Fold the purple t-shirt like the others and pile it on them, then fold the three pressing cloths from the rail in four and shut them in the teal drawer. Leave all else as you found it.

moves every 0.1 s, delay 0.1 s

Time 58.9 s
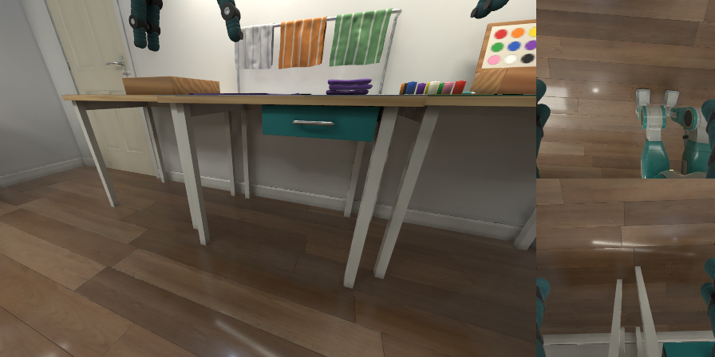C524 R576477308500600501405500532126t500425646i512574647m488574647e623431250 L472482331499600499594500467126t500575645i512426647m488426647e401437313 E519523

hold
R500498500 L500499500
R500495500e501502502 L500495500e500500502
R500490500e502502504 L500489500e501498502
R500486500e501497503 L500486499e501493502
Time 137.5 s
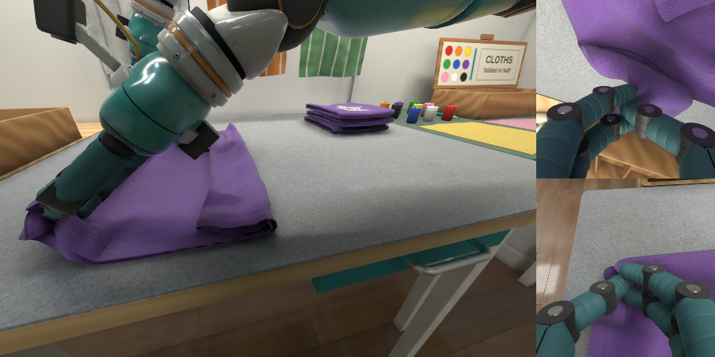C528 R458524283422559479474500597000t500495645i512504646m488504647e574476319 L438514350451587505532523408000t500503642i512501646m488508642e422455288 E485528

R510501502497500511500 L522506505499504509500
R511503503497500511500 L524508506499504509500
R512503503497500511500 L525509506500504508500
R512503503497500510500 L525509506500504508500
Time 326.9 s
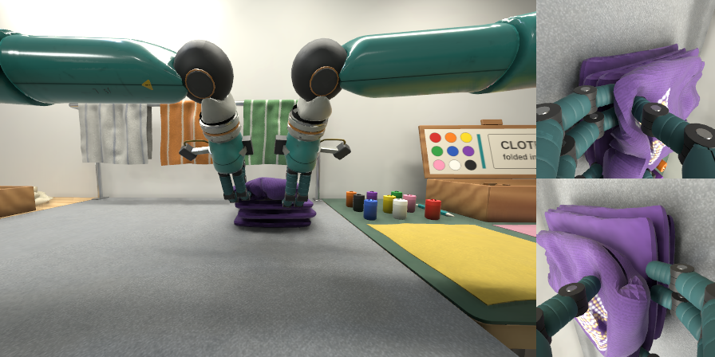C505 R512517353492576565499565424044t500469646i512529647m488530647e591469303 L486517353510574566501433574003t500511645i512488645m488492647e407474301 E500505

R500499499498500500500i500498500 Lt500482491i500508497m500516493
Rm500498500 Lt500480490i500511496m500518492
R500499500499500500500 Lt500481490i500510496m500517492
Lt500486494i500506498m500513495
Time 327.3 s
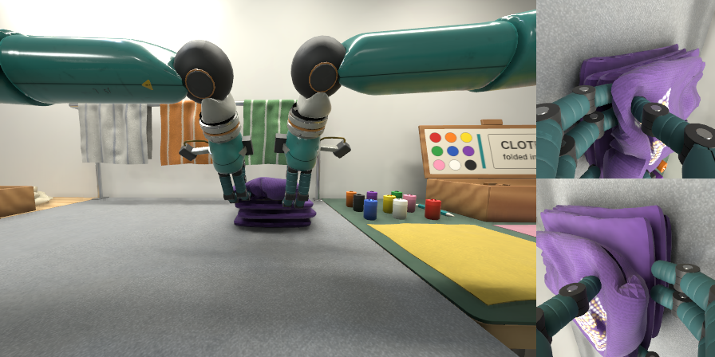C505 R512516352492577563499563422041t500470646i512529647m488529647e591468303 L486517353510574566501433574004t500511645i512487645m488492647e407474301 E500505

R500499500499500500500i500499500 Lt500484492i500508497m500515493
R500500499498500500500 Lt500481490i500510496m500517492
Lt500478488i500512495m500519491
Lt500476486i500514494m500521489
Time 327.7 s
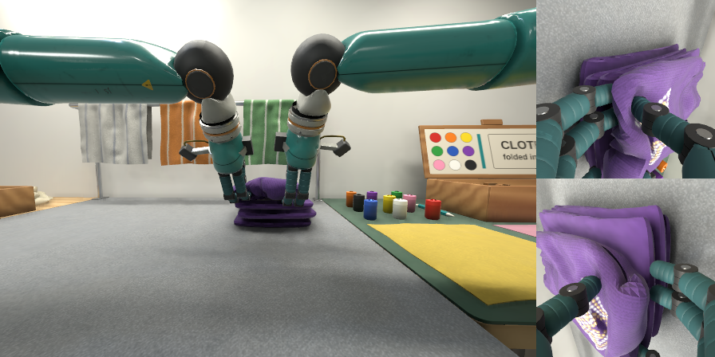C505 R512516352492579561499561421041t500470646i512528647m488528647e591468303 L486517353510574566501433574004t500511645i512487645m488492647e407474301 E500505

Lt500478488i500512495m500519491
Lt500476486i500514494m500521489
R500499499t500496500i500504500m500504500 Lt500478488i500512495m500520491
R502493495498499501500t500493500i500508500m500507500e505490497 Lt500483492i500508497m500515493
R505486490495499501500i500507500m500507500e509486495 Lt500487494i500505498m500512495
R506483492492499501500
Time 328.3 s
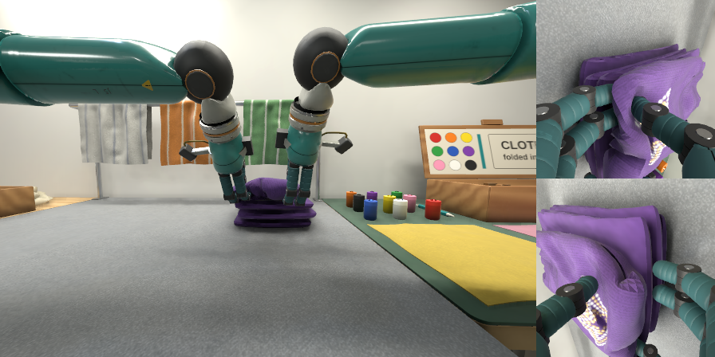C505 R513513350491580559499559419051t500465646i512534647m488533647e592465302 L486518353510574566501433574004t500511645i512487645m488492647e407474301 E500505

R506484497491499502500 Lt500486494
R506484502491499502500
R506484504489499502500
R504485506488499502500 Lt500485493i500507498m500514494
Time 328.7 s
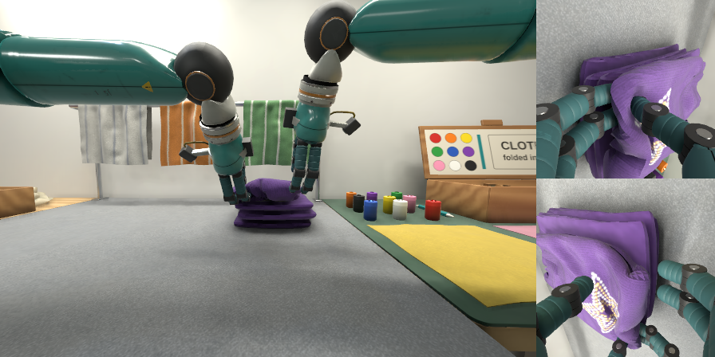C505 R516507349488588546499547411054t500464646i512535647m488535646e594462300 L486518352510574566501433574004t500511646i512487645m488492647e407475301 E500505

R503487507488500501500 Lt500482491i500509497m500516493
R502490509489500500500 Lt500486494i500506498m500513495
R501492511489500500500
R501493511490500500500
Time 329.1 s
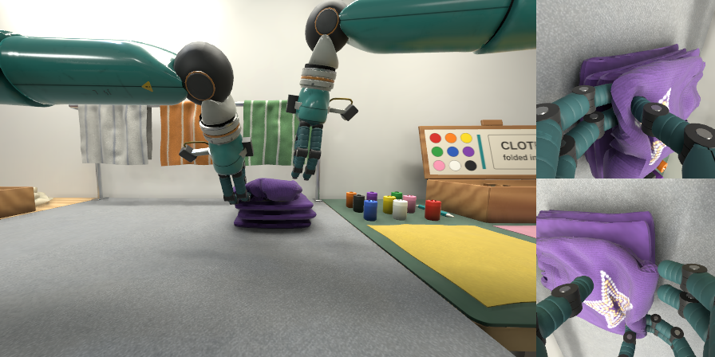C505 R517502353487594530499530405054t500464646i512535647m488535646e591460302 L486518352510574566501433574004t500511646i512487645m488492647e407475301 E500505

R501495511491500500500 Lt500485493i500507498m500514494
R501497511492500500500 Lt500482491i500509497m500516493
R501499510493500500500 Lt500479489i500511495m500518491
R500499506 Lt500480490i500511496m500517492
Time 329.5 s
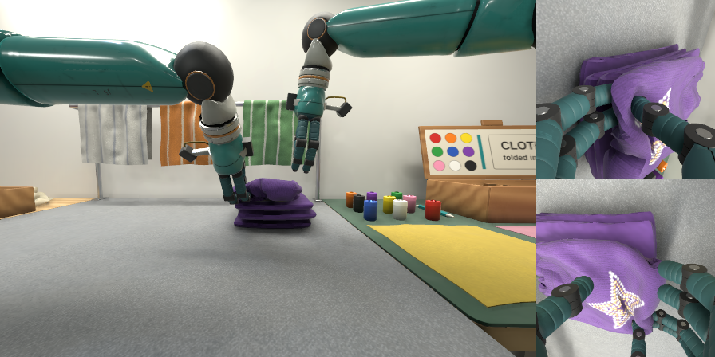C505 R517501357486597518499518402054t500464646i512535647m488535646e585459304 L486518352510574566501433574004t500511646i512487645m488492647e407475301 E500505

Lt500479489m500518491
R500500500 Lt500477487i500513495m500520490
Lt500474485i500515493m500522488
L500501500501500500500t500479490i500511496m500518492
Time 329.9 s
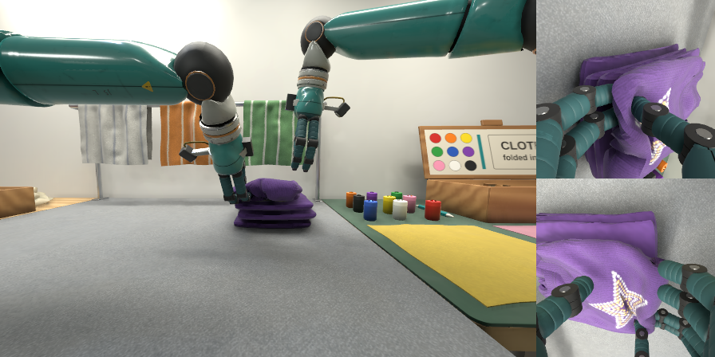C505 R517500357486598518499518402054t500464646i512535647m488535646e584459304 L486518352510574566501433574003t500511645i512488645m488492647e407475301 E500505

L499501499504500501500t500485493i500506498m500513494
L499501497507499501500
L500501496510499501500m500514494
L500501495511499501500t500486494i500506498m500513495
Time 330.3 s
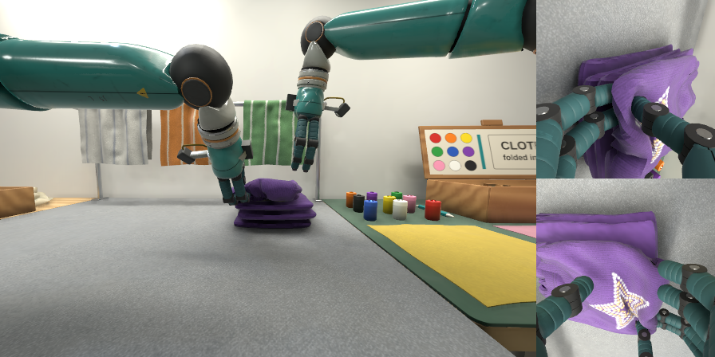C505 R517500357486597518499518402054t500464646i512535647m488535646e584459304 L486518352509567573501426568004t500511646i512487645m488492647e407476301 E500505

L499501494512499501500
L499502494512499500500
L499503495511499500500
L499503496509499500500
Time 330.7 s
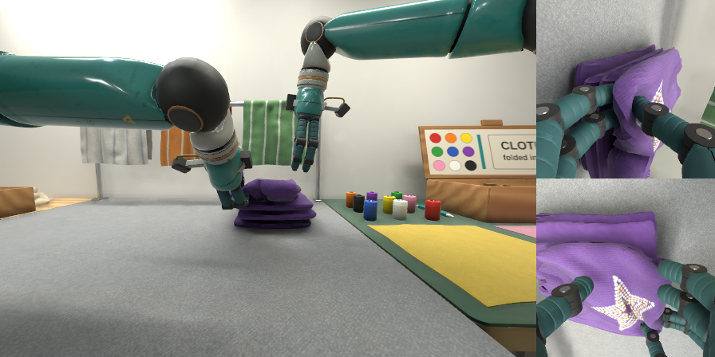C505 R517500357486597518499518402054t500464646i512535647m488535646e584459304 L485518349507554584500416554004t500511646i512487645m488493647e407481301 E500505

L500502498505499501500
Lt500485493
hold
hold
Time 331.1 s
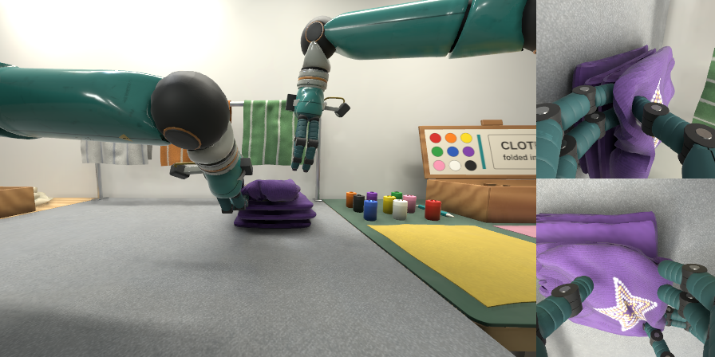C505 R517500357486597518499518402054t500464646i512535647m488535646e584459304 L485519349506550586501414550004t500511646i512487645m488493647e408482301 E500505

hold
Lt500488494i500504498m500509495
L500500499t500500498i500497500m500497498
Lt500513499i500488501m500484499
L500499499499500500500t500517500i500486502m500480500
L500499499t500518500i500487501m500480500
L500498499t500509500i500493500m500490500
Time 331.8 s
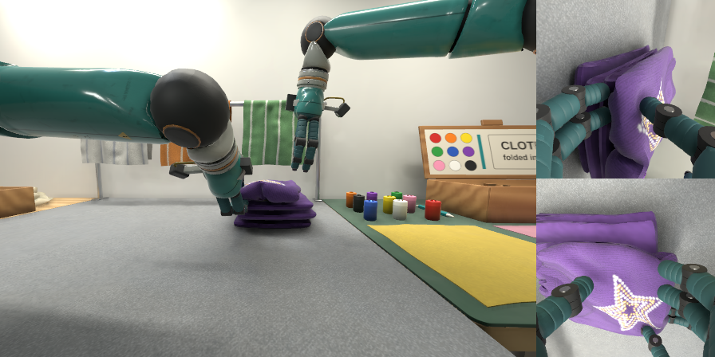C505 R517500357486597518499518402054t500464646i512535647m488535646e584459304 L485519348506551586501414551034t500526645i512475647m488475647e408482301 E500505

L500499499499500500500t500503500i500497500
L500499499
L499499499499500500500
hold
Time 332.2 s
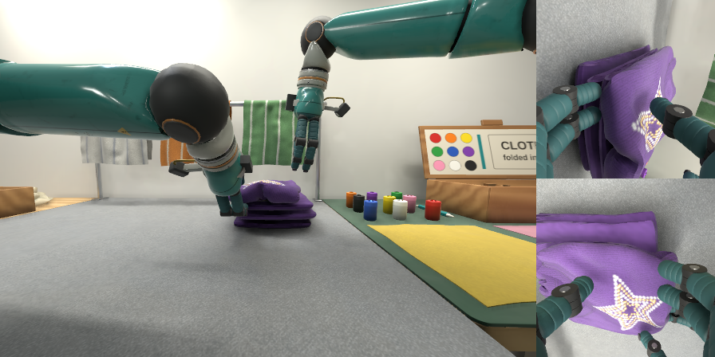C505 R517500357486597518499518402054t500464646i512535647m488535646e584459304 L485518348506552585501415552040t500529645i512472647m488471646e407481301 E500505

L500499499499500499500
hold
hold
hold
L499497490496501500500t500507500i500493500m500494500
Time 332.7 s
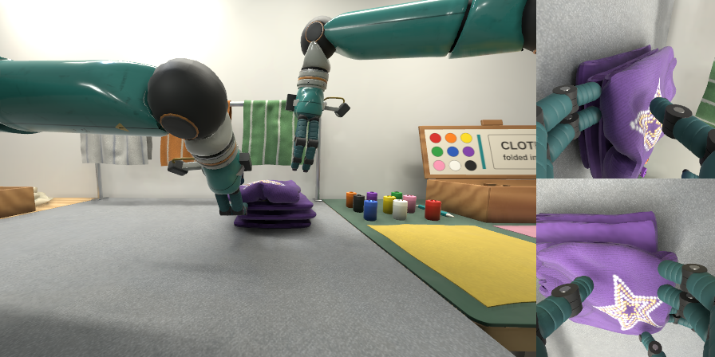C505 R517500357486597518499518402054t500464646i512535647m488535646e584459304 L485518348507553585500415553040t500529645i512472647m488471646e407481301 E500505

L498493481492501500500e495490499
L498490483491501500500i500494500m500494500e495486499
L499489491490501499500e496485499
L500486498488501499500
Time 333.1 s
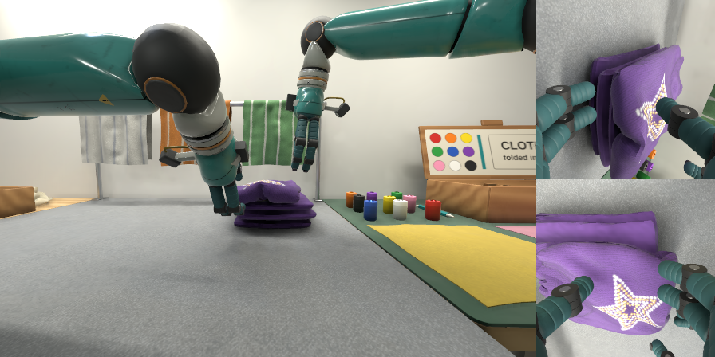C505 R517500357486597518499518402054t500464646i512535647m488535646e584459304 L484515341508562578501421562052t500536645i512466647m488466646e405476301 E500505

L499484500487501499500
L499480501486501499500
L499481501485501499500
L500482502485501499500
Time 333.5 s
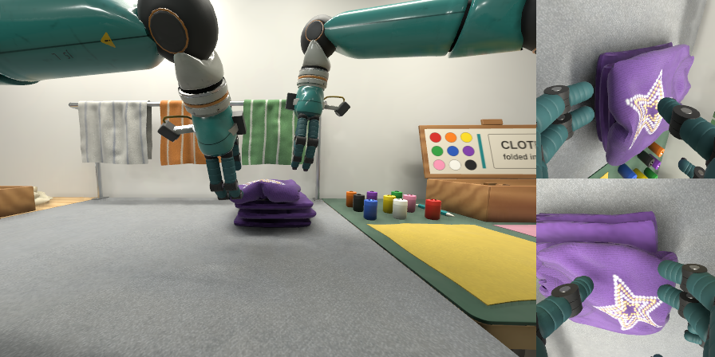C505 R517500357486597518499518402054t500464646i512535647m488535646e584459304 L484507341510576565501435576054t500536645i512465647m488465646e404468300 E500505

L500484504484501499500
L501486509484501499500
L501488513485501499500
L501489517486501499500
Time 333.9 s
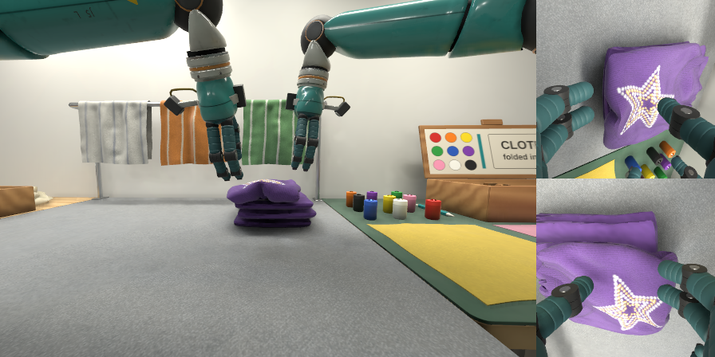C505 R517500357487597518499518402054t500464646i512535647m488535646e584459304 L484501344512589545501455589054t500536645i512465647m488465646e407464301 E500505

L502491520487500499500
L502493521488500499500
L502494521489501499500
L502495521491501499500
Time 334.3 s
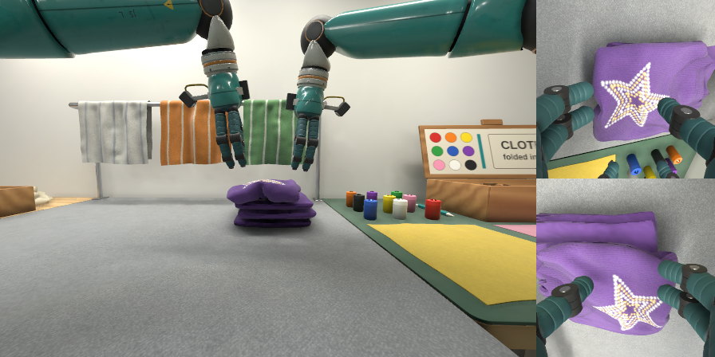C505 R517500357487598518499518402054t500464646i512535647m488535646e584459304 L485498352514596526501473596054t500536645i512465647m488465646e415463304 E500505

L501496519492500500500
L501498511
hold
hold
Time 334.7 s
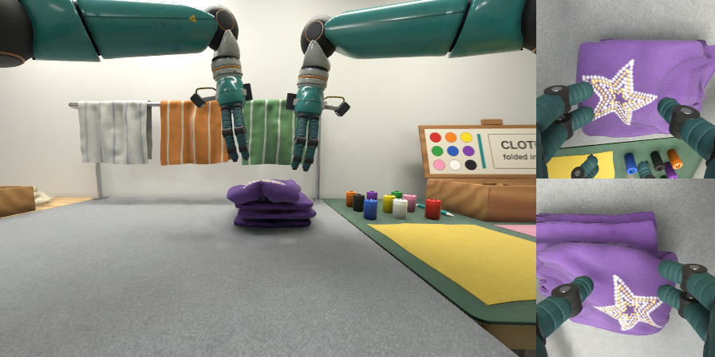C505 R517500357487598518499518402054t500464646i512535647m488535646e584459304 L486496358514598517502483599054t500536645i512465647m488465646e420462306 E500505

L499500500
R499501501 L499501501499500500500
R494505505497500501500 L500508504497500499500
R487509510495500502500 L500515508495500499500
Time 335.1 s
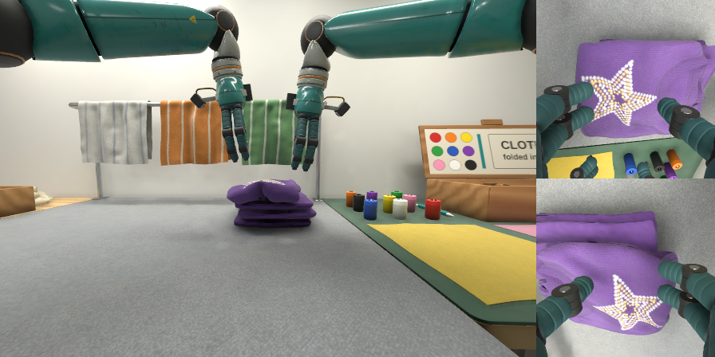C505 R517500358486598517499517402054t500464646i512535647m488535646e583460305 L486497358514598516501484599054t500536645i512465647m488465646e421462306 E500505

R484514513493500502500 L499522511493500499500
R484518513492500502500 L499526510493500498500
R487521511494500501500 L500527508494500498500
R491522508496500501500 L500526505496500499500
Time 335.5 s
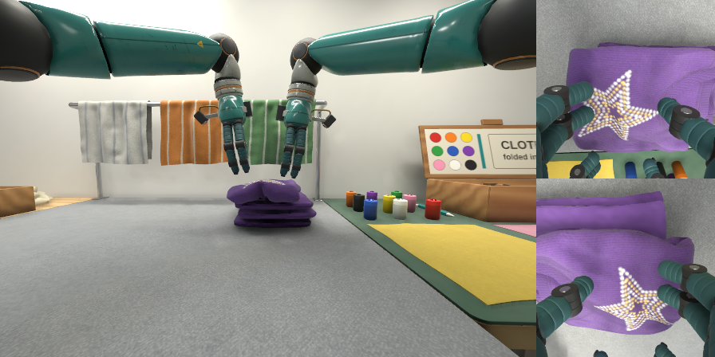C505 R510507362483598506499506400054t500464646i512535647m488535646e572464308 L486507362517598506501493600054t500536645i512465647m488465646e424468307 E500505

R495521505e492508502 L501524503
R497518502 L501520502499500500500
R499510501 L501511500
L500504500
